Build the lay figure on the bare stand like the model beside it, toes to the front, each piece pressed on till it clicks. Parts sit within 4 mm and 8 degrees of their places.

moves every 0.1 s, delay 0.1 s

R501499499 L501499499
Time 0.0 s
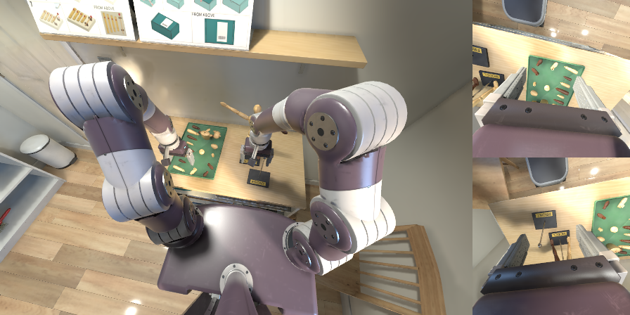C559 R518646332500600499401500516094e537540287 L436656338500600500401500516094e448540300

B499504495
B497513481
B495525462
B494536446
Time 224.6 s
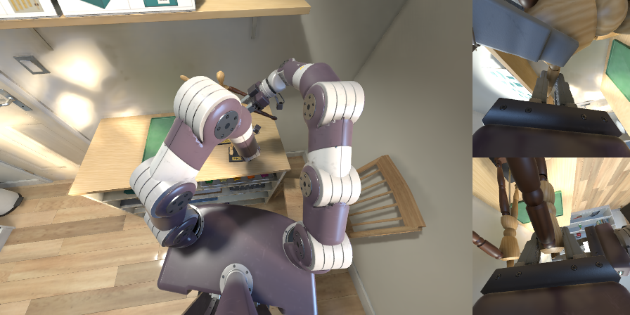C559 R501617375428570495506499400043e546555312 L485608376461499592452585481019e487546299

hold
R503501500500500499510 L497498499500498500512
R503501500500500499509
R501499499
hold
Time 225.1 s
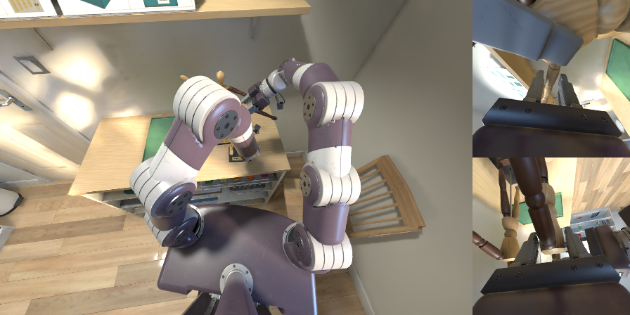C559 R501617375429571495506499400052e546555313 L485608376460499592452586480031e486546299

R500498498 L500499497
R505495499 L505499488
R510490500 L509501478
R514485500 L507506476496499501500
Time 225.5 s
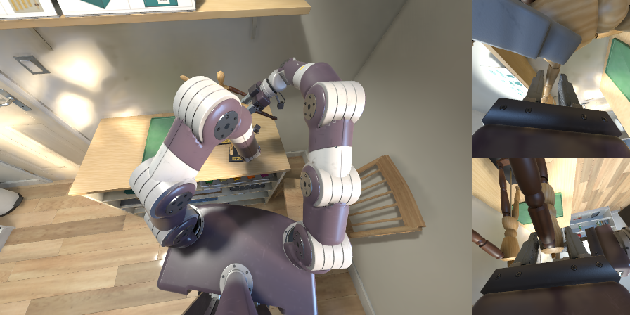C559 R502617375429571495506499400052e547555312 L485608375460499592452586480031e487546298

R515483499 L501513481491498503500
R513480501502499501500 L491526490483497506500
R512477502503498502500 L481539498475496508500
R508472504505496502500 L474551506467496506500
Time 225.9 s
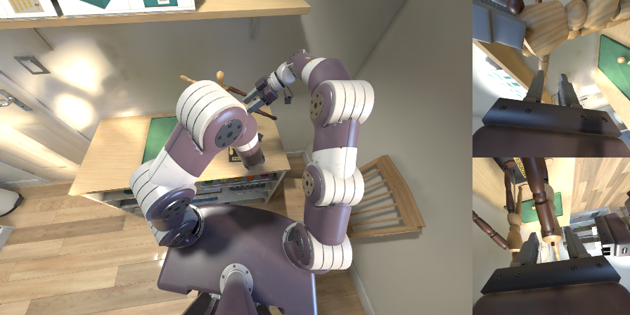C559 R508610376429570496506501400052e549553312 L486613367458508590449580469031e488546295

R505468505507495503500 L472556510462497503500
R502468504508494503500 L473556511462501500500
R501470502508494503500 L475554509463504497500
R500475501507495502500 L479547506468507494500
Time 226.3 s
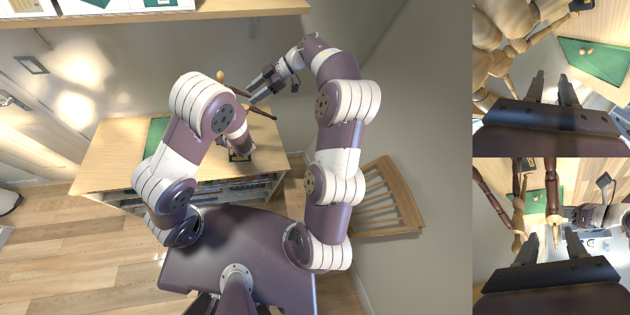C559 R511598378427568498513510401052e551553311 L475636371452547574446551433031e483546303

R500479501506496502500 L483538505475508492500
R501482500505497502500 L487529503481507493500
R501487500504498502500 L492519501488505494500
R501493499 L496509499494503496500
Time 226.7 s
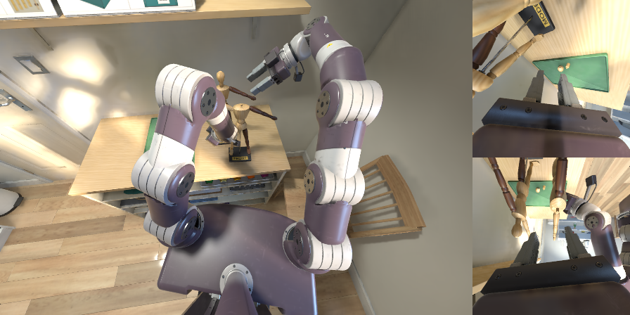C559 R511589379425566499518519404052e552553311 L467654373463576553443527423031e475548312

R500497498
hold
hold
B500501500
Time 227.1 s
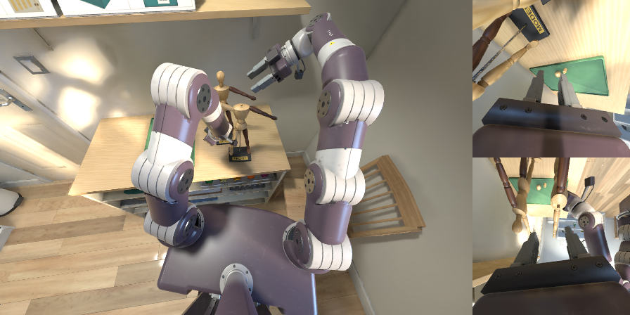C559 R511587379424565500519521404052e552553310 L466656373468580550442525423031e473548313

B501507500
B503519501
L498500500 B505534501
B506546501
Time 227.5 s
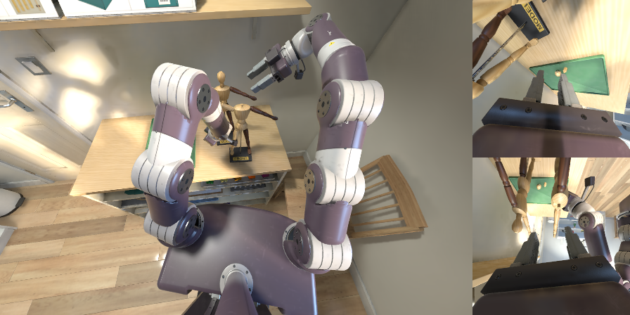C559 R511587379424565500519521404052e550553311 L465656374467580550441524423031e471548314

B508556502
B509562502
B509562502
B508560502
